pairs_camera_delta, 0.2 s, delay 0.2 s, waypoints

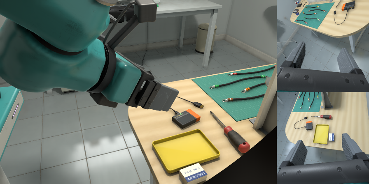R 19 -11 384, 70 21 69, 55 47 -69, 86. L -123 -261 933, 86 52 -4, -52 84 -17, 78. Camera 514, 0 -84 -55

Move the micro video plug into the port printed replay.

R: position x=+50 y=-10 z=+89 rotation rx=-3.5 ry=-1.3 rz=+1.1 grip=-8 | L: position x=+50 y=+44 z=-31 rotation rx=-3.3 ry=-0.4 rz=+4.1 grip=-17
